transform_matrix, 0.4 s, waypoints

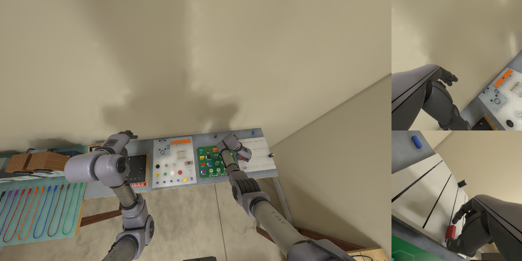R 403 -349 34, -40 -1 -92, -14 -99 7, 19, tips 15 22 124, 22 69 126, 5 44 69, -11 41 62, -27 38 56. L 428 265 373, 7 6 -100, -99 15 -5, 96, tips 15 12 123, 26 -105 124, 5 -106 125, -16 -106 122, -40 -102 103. Base. Head -6 64. Camera 221 -6 930, 43 -4 -90, -10 -100 0
right matrix: 0.907 -0.143 -0.397 0.403 -0.159 -0.987 -0.008 -0.349 -0.391 0.070 -0.918 0.034; gripper: 0.019; thumb: 0.015 0.022 0.124; index: 0.022 0.069 0.126; middle: 0.005 0.044 0.069; ring: -0.011 0.041 0.062; little: -0.027 0.038 0.056
left matrix: -0.149 -0.987 0.065 0.428 -0.986 0.153 0.062 0.265 -0.071 -0.055 -0.996 0.373; gripper: 0.096; thumb: 0.015 0.012 0.123; index: 0.026 -0.105 0.124; middle: 0.005 -0.106 0.125; ring: -0.016 -0.106 0.122; little: -0.040 -0.102 0.103
base: 0.000 0.000 0.000
head: -0.099 1.122

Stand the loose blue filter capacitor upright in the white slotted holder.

right matrix: 0.913 -0.191 -0.359 0.395 -0.210 -0.978 -0.013 -0.354 -0.349 0.088 -0.933 0.062; index: 0.022 0.070 0.126; middle: 0.005 0.043 0.074; ring: -0.011 0.040 0.066; little: -0.027 0.038 0.058
